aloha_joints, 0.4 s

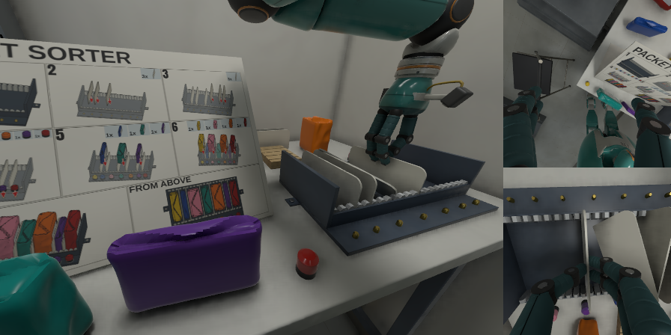R joints 106 25 113 129 91 89 -13, 210 -504 81, 2 8 -100, 48 88 8, 0, tips 0 -8 145, 12 8 147, -12 8 147. L joints 121 58 -65 79 -72 112 -36, 507 169 357, 0 0 -100, 0 -100 0, 126, tips 0 75 145, 12 -74 147, -12 -74 147. Torso joints 448. Base. Head -45 24. Camera 171 -65 204, 65 -64 -41, -71 -71 0
[2.103, 1.006, -1.141, 1.380, -1.260, 1.960, -0.631, 1.00, 0.000, 0.075, 0.145, 0.012, -0.074, 0.147, -0.012, -0.074, 0.147, 1.853, 0.438, 1.965, 2.243, 1.589, 1.547, -0.224, 0.00, 0.000, -0.008, 0.145, 0.012, 0.008, 0.147, -0.012, 0.008, 0.147, 0.448, 0.000, 0.000, 0.000, -0.783, 0.420]

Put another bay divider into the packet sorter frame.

[2.103, 1.006, -1.141, 1.380, -1.260, 1.960, -0.631, 1.00, 0.000, 0.075, 0.145, 0.012, -0.074, 0.147, -0.012, -0.074, 0.147, 1.901, 0.447, 1.874, 2.246, 1.498, 1.583, -0.220, 0.08, 0.000, -0.015, 0.145, 0.012, 0.014, 0.147, -0.012, 0.014, 0.147, 0.448, 0.000, 0.000, 0.000, -0.782, 0.420]
